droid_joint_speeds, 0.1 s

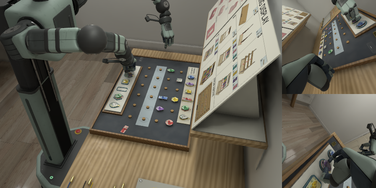R joints 104 9 57 110 21 1 -84, 362 85 42, 1 -3 -100, -3 100 -3, 9, tips 14 24 90, 15 54 92, 5 38 54, -8 35 48. L joints 124 60 33 96 24 -27 -105, 499 310 82, 1 0 -100, -52 86 0, 0, tips 18 -37 68, 15 -40 104, 5 -37 63, -8 -34 56. Torso joints 763. Base. Camera 705 -895 805, -21 73 -65, 97 26 -3

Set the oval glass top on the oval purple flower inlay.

[-0.04, 0.00, -0.02, -0.07, -0.03, -0.10, -0.07, 1.00, 0.000, 0.000, 0.000, 0.000, 0.000, 0.000, 0.000, 0.000, 0.000, 0.000, 0.000, 0.000, 0.00, 0.00, 0.00, 0.00, 0.00, 0.00, 0.00, 1.00, 0.000, 0.000, 0.000, 0.000, 0.000, 0.000, 0.000, 0.000, 0.000, 0.000, 0.000, 0.000, 0.000, 0.000, 0.000, 0.00]
